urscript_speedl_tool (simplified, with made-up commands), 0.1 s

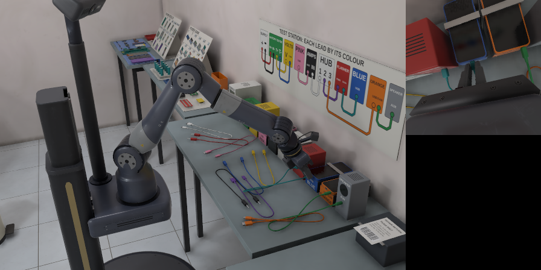R 329 777 1225, 48 86 16, 34 -1 -94, 11. Base. Camera 1638, -2 45 89, 100 4 0

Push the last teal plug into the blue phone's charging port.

speedl(in_tool([-0.008, 0.003, 0.001, 0.00, 0.00, 0.00]), a=5)
rq_move(255)
set_base([0.000, 0.000, 0.00])
